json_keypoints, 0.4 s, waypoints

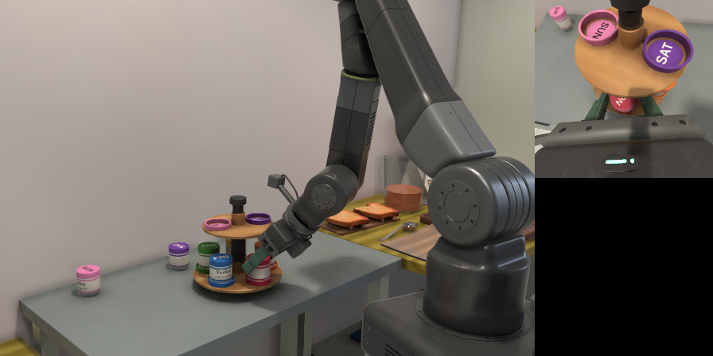R 438 182 863, 57 36 -74, 53 -85 0, 56. Camera -567 652 1309, 87 -42 -24, -43 -90 1
{"arm": {"points": [369.9, 138.9, 952.1, 417.7, 213.7, 862.9, 458.0, 149.8, 862.9]}}

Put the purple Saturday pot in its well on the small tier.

{"arm": {"points": [348.2, 91.5, 1012.2, 387.9, 172.4, 924.4, 435.6, 113.7, 924.5]}}
